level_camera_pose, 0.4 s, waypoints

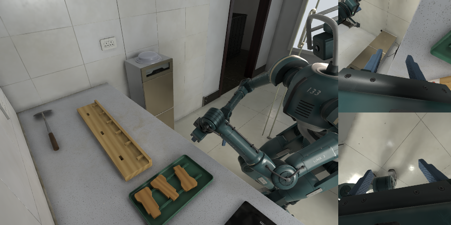R 321 900 950, 0 100 0, -6 0 100, 110. L 114 579 637, -11 83 54, -71 31 -63, 58. Base. Camera 1057, -2 58 81, 100 3 0
R580725488500600500494500600110 L529645409489583554429531437058 B500500500

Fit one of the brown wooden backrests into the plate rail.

L511645372477587544414503450058
